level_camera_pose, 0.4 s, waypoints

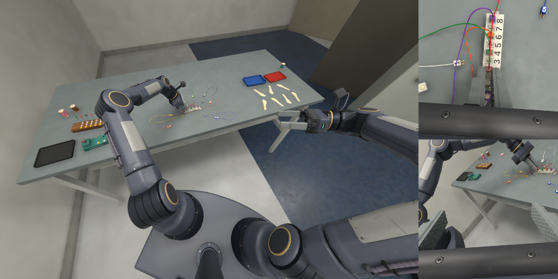R 266 379 345, -94 23 27, 35 42 84, 110. L -151 635 672, 43 89 16, 32 1 -95, 7. Camera 1521, 0 83 56, 100 0 0
R567595336406523527535542584110 L462659418543589516532501405007

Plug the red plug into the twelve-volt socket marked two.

L462661418543589516532501405005
